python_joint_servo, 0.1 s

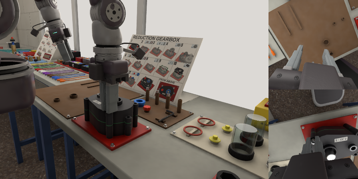R joints 13 4 33 131 0 11 168, 279 -238 979, 1 0 -100, 1 100 0, 12. L joints 9 -7 38 118 34 22 -76, 374 191 1047, 25 -17 -95, -59 -80 -1, 57. Torso joints 773. Base. Camera 13 -607 1168, 66 69 -30, 73 -69 3
right.servo_j([0.221, 0.069, 0.579, 2.291, 0.003, 0.194, 2.930])
right.gripper.move(0.012)
left.servo_j([0.160, -0.126, 0.662, 2.056, 0.589, 0.388, -1.326])
left.gripper.move(0.057)
torso.move(0.773)
base.move(0.000, 0.000, 0.000)

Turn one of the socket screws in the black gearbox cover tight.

right.servo_j([0.219, 0.070, 0.583, 2.287, 0.010, 0.195, 2.707])
right.gripper.move(0.022)
